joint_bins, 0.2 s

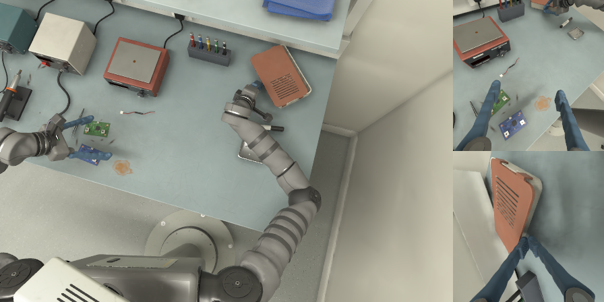R joints 46 38 -53 96 40 -96 9, 700 -312 32, 69 -32 -64, -59 27 -76, 0. L joints 44 70 -38 132 -115 79 -27, 451 203 155, 32 -53 -79, -85 -52 0, 124. Camera 210 -216 1104, 22 1 -98, 3 -100 0

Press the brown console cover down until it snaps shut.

131 130 126 129 131 126 130 0 128 128 128 128 128 128 128 255
